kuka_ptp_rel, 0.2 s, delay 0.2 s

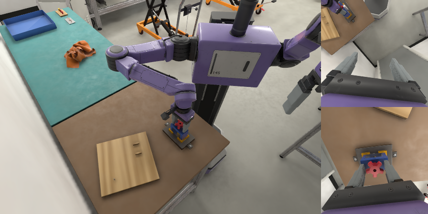R joints 98 70 82 136 -55 -106 -40, 362 -217 95, 0 0 -100, -65 -76 0, 55. L joints 145 -9 29 33 47 -145 83, 530 63 460, 0 0 -100, 0 100 0, 94. Torso joints 737. Base. Camera 825 -265 787, -63 -6 -78, -10 100 1

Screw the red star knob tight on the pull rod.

R: PTP_REL {A1 -1.11, A2 0.07, A3 1.15, A4 0.20, A5 -0.17, A6 -0.38, A7 -23.71}
L: PTP_REL {A1 0.32, A2 0.13, A3 -0.03, A4 0.56, A5 -0.33, A6 0.54, A7 -0.40}
